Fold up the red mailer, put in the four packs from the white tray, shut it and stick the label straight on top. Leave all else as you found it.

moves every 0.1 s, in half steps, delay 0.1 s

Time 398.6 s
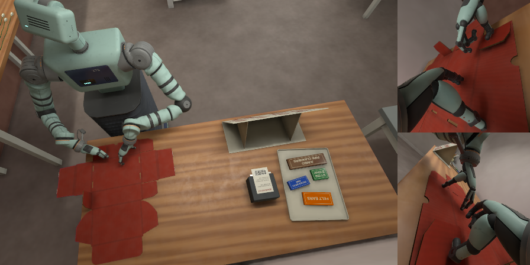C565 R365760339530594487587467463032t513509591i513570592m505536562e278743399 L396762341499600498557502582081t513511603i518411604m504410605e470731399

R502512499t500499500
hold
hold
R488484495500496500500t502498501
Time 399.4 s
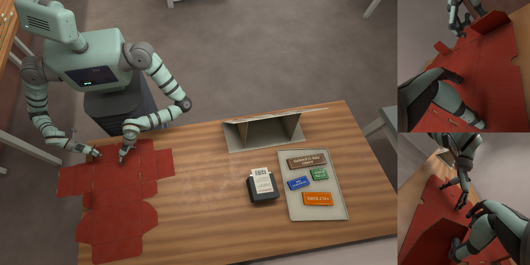C565 R357749337528595490590470469033t513508592i513570592m505536562e273738393 L396761340500600500557500582081t513511603i518411604m504408606e470731399

R408454447500472500500t499501499e439430459 L512460439m499502500
R404480436499474498500e459444469 L516478430m499503499
R405504431499476498500e479462473 L516504432
R407524431500480500500e495478472 L511526455
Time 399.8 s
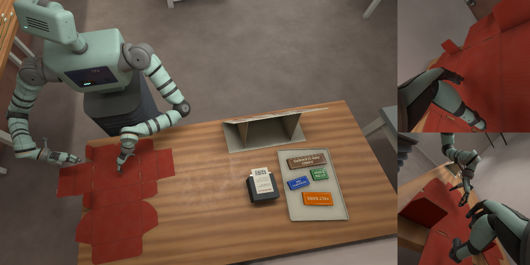C565 R337742325530595496594469487032t513509591i513570592m505536562e259724384 L398756326501600502557498582081t513511603i518411604m504410605e470726389

R411536432501482502500e508486466 L506536479
R414546433501484502500 L503530495
R422556439499486503500 L501516502
R449574457499490503500 L501516504
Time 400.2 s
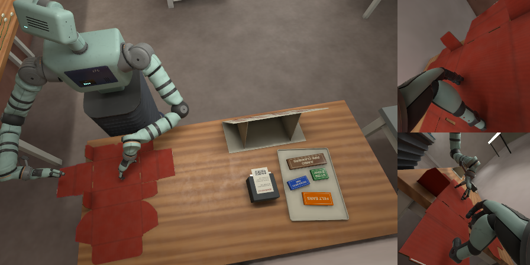C565 R317751310531595500595469500032t512509591i513570592m505536562e260720377 L399762321500600501557499582081t513511603i518411604m504411604e468726388

R476584476501494502500
R493568490 Lm500499502
R506542498
R532520507
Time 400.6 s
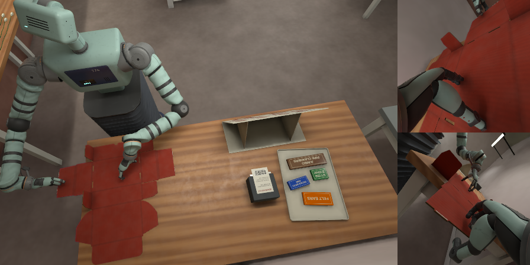C565 R311766305532595502595468504032t512509591i513570592m505536562e267722371 L399762321500600499557501582081t513511603i518411604m503412604e468727389

R550502512 Lm500498502
R536480508 Lm500497502
R518460503
R511438501499500496500
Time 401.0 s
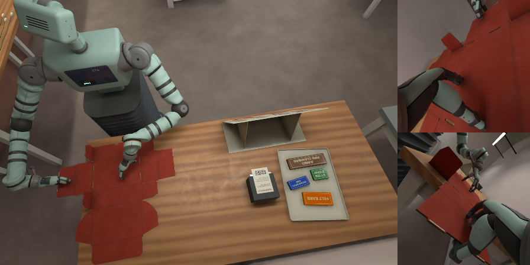C565 R318765306531595501595469504032t512509591i513570591m505536562e268724372 L399762321499600499557502582081t513511603i518411604m503412605e468727389

R515418502499500492500
R526412504502500487500 L501514502m501496501
R540410508503500482500
R554414510501500483500
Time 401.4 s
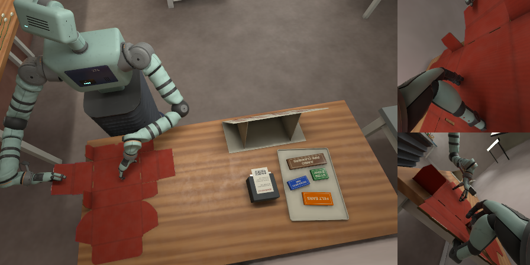C565 R323747307537593501593462503032t512509591i513570592m505536562e264720371 L399762321499600498557502582081t513511603i518411604m503412606e468727389

R565424513500500485500t501500500 Lm501495501
R578436513501500489500
R589448516502500493500 Lm501495500
R591466517
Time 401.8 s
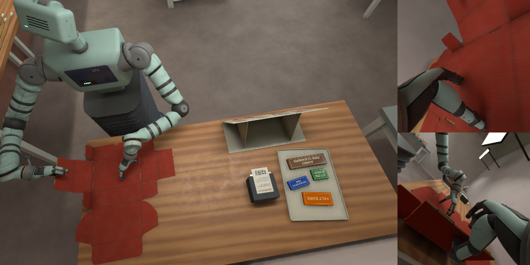C565 R339731310545589502589455503032t513509591i513570592m505536562e265719369 L399762321499600498557502582081t513511603i518411604m503412606e468727389

R591482517t500500501 Lm501494500
R591496517 Lm501494500
R589510516e554526485
R580524515e554532491
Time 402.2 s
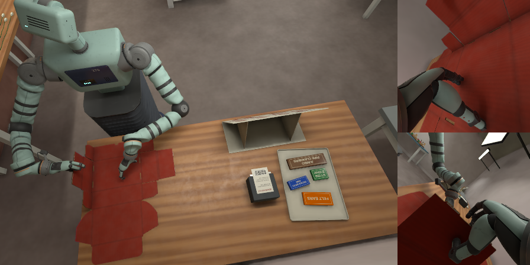C565 R359728314546589502589454503033t513509592i513570592m505538562e273721363 L399762322499600498557502582081t513511603i518411604m503411606e468727389

R567530512
R536520508 Lm501494500
R509508501t500501499
Rm500498500
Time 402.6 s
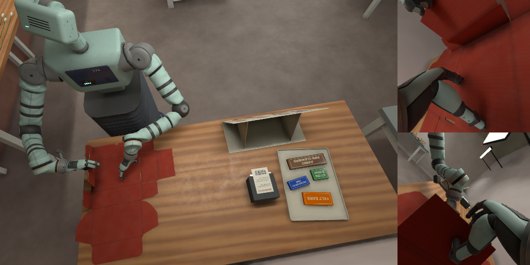C565 R371732316546589502589454503034t513508592i513570592m505538563e282725361 L399762321499600498557502582081t513511603i518411604m504411605e468727389

Rm500497500
hold
hold
R489494497500500500500t501503499m500497500 Lm500494499
R475482495499500504500
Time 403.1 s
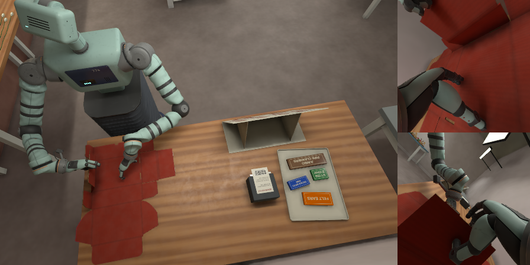C565 R371732316546589502589454504034t512507592i513570592m505537563e283725361 L399762322499600498557502582081t513511603i518411604m504411605e468727389

R457462490500502515500
R439448486500506527500m501498498
R441452485500508532500m500500499
R452466486501508529500t500499500m500501500 Lm500493500
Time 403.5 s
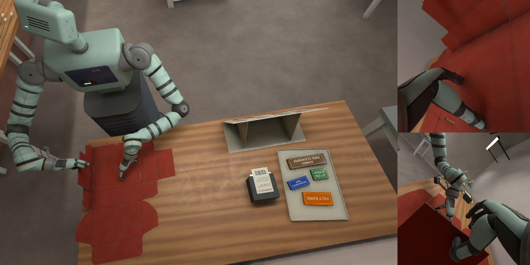C565 R361723314532595500595468501030t513510591i513570592m505535562e275716357 L399762321499600499557501582081t513511603i518411604m504411605e468727389

R465478490501506523500m500502500 L503502501
R479488494500504515500 L505484503
R491494499 L509454503m500497500
L517424507m500503501
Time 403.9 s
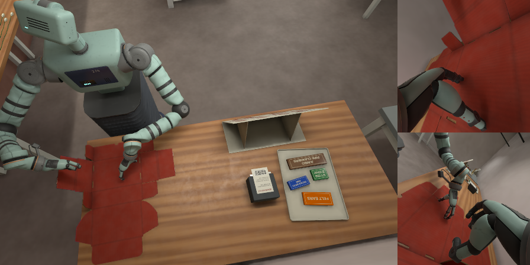C565 R353720311517598500598483497031t513509591i513570592m505537562e270705353 L400760321500600501557499582081t513511603i518411604m504404605e468726388

L518420509m500505501
L515430508m500505500
R501498502 L512450505
L507470502
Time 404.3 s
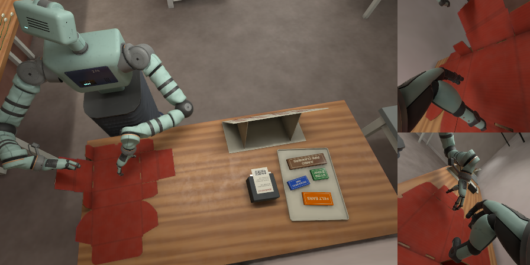C565 R353719312518598500598482497032t513509591i513570592m505537562e270705353 L404744323501600501557499582081t513511603i518411604m504409605e473718384

L503484501
hold
hold
hold
Rt500499502i500501503m500500502
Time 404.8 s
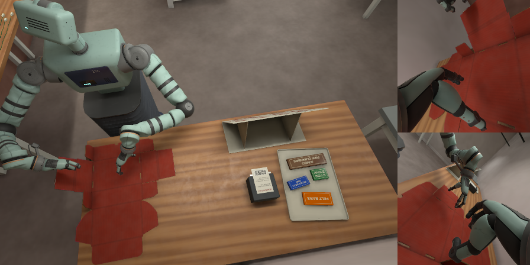C565 R353719312518598500598482497032t513509591i513570592m505537562e270705353 L404741323501600501557498582081t513511603i518411604m504410605e475716383

Rt501495508i501507509m499501514
Rt500489512i502514512m498517533
Rt498484510i503515509m498537539
Rt501486504i504510503m499546527
Rt500492500m500537510
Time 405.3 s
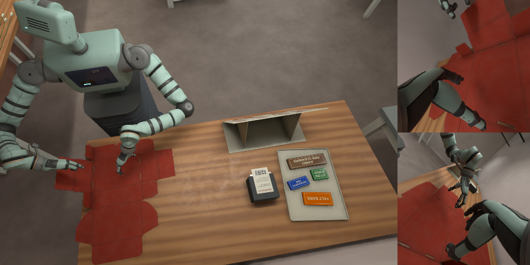C565 R353720312518598500598482497058t513498603i514585604m504551596e270705353 L404741323501600502557498582081t513511603i518411604m504410605e475716383

Rt500496499m500521500
Rt499498500m500509499
hold
Ri501504499 Lm500501500
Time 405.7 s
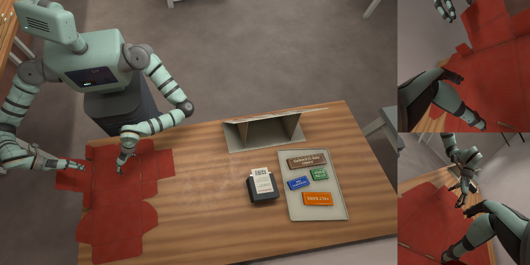C565 R353720312518598500598482497081t513489603i517585605m503589605e270705353 L404741323501600502557498582081t513511603i518411604m504410605e475716383

Li499500500m500511500
Li497500500m500533493
Li496500500m501547473
Li496500500m501539461
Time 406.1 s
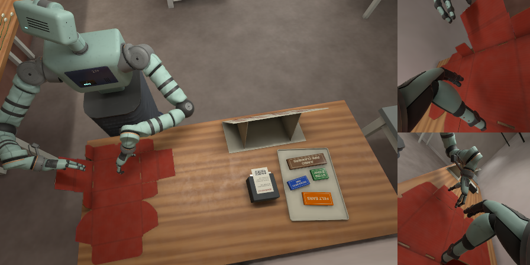C565 R353720312518598500598482497081t513489603i518589604m503589605e270705353 L404741323501600502557498582080t513511603i517411604m504425604e475716383

Lm502519467
hold
Lm500501494
hold
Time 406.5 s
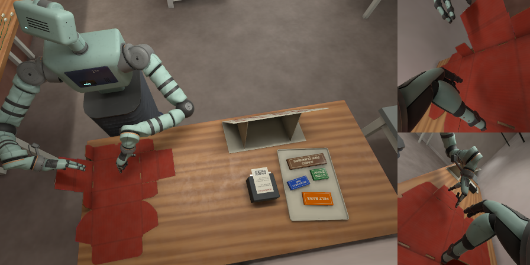C565 R353720312518598500598482497081t513489603i518589604m503589605e270705353 L404741323501600502557498582061t513511603i513412604m505463565e475716383

R502504499501504502500 L507500496498504501500t500496501i500505501
R510518493501510504500 L522506485495514506500t500492500i500510497
R522540485502520508500 L542514472493526511500t500489496i500512491
R533566473502532512500e537532497 L562522457488538516500t500487490i500509488e516508531
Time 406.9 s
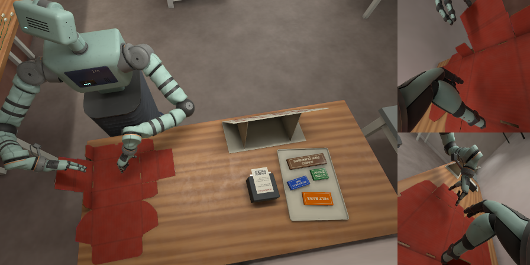C565 R354722311516599500598484493081t513489603i518589604m503589605e271706353 L406742321499600500561500579053t513507604i513418606m505463563e476716385

R540584462502542514500e549542497 L576528449485546519500t500488490i500505493e507510523
R544592459502546514500 L581530445483548520500t500490498i500506500m500500498e494508502
R544594461502546514500 L579532444483546518500t500499496i500502496m500500499
R539590465502542514500 L572538448485544517500t500499498i500501499
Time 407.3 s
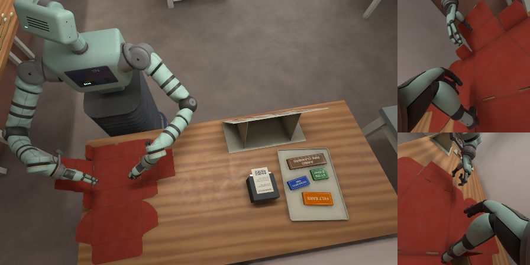C565 R362740303506600500593494465081t513489603i518589604m503589605e280713352 L421748309484598494582517555032t513491595i513430596m505463562e478718389

R531582471501532510500 L556542459486536515500t500493498i501507499m500500499
R518570484500520506500 L528548476490522507500t500501498i500499498m500500501
R507554496499510503500 L508548493t500500501i500501499m500500501
R501534502 L501532502497502499500t499505499i499495499
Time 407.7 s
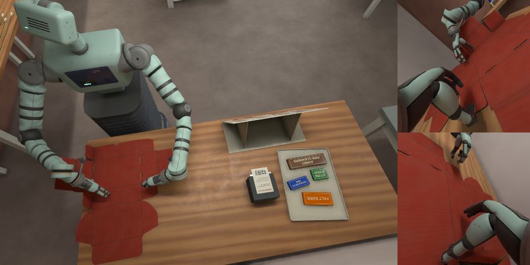C565 R369758296498600502583502444081t513489603i518589604m503589605e292720352 L433759300470595491590531530026t513487593i514434594m505463561e470718380

R497520503 L492516501t499502498i499498499
L480510496t499502498
R499518498 L475506493t500501499
R499516498m501497502 L482504495t501500499
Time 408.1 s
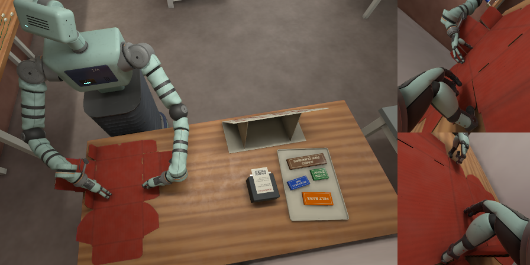C565 R369761296500600499582499442081t513489603i518589604m502592604e292722354 L432762300470595490590531529032t511491591i513431592m505463562e467719379

L491498497t502500499
Rm501497503 L496488499
L496478499501500497500t502500500
Rt500502501m501498503 L493468498503500491500t501500500
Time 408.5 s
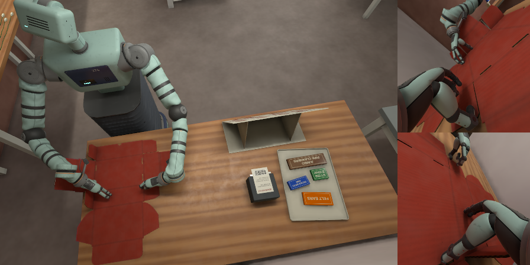C565 R369762296501600499582498442081t513488603i518589604m503590604e292722354 L429762299471595490591531529031t513491591i513431592m505463562e466719379

L487464498505500484500
L480464498508500479500t499500500
Rm501498503 L491474497
L522502504496500514500
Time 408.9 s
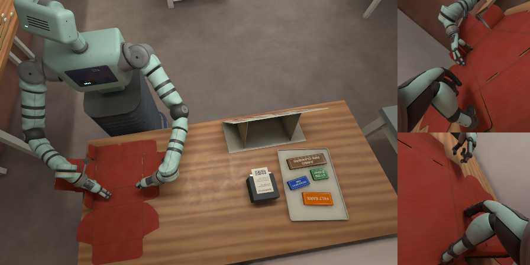C565 R369761296501600498582498442081t513489603i518589604m504590605e292722354 L427755299482598494593519530031t513491591i513431592m505463562e468715377

L540528508490500528500
L531546505493500519500
L509544501
L486522496
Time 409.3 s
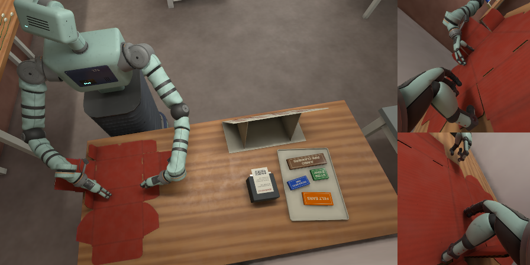C565 R369761296501600498581498442081t513490603i518589604m503589606e292722354 L432760300471595490591531529031t513491591i513431592m505463562e468718379

L477498495501500502500
Rt500499500m500499501 L482476495497496509500
L488456495493492519500
L487448498490496528500
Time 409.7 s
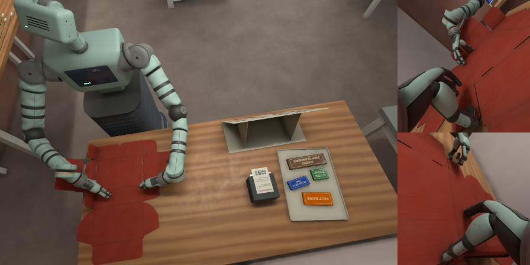C565 R369761296502600498582498442081t513490603i518589604m504589606e292722354 L428760299468594489589534530031t512491591i513431592m505463562e466720379

L480450496488500535500
L469456495487500533500
L460466494489494526500
L452478488494486514500
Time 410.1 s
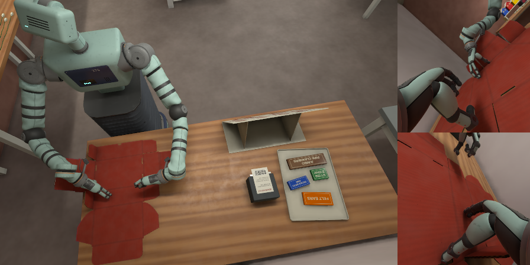C565 R369761296501600498582498442081t513489603i518589604m503589605e292722354 L423749298447583481578556528031t512491591i513431592m505463562e465723382

L447492485500480500500
L443508485508476487500
L445522484512474479500
L451532484514472477500
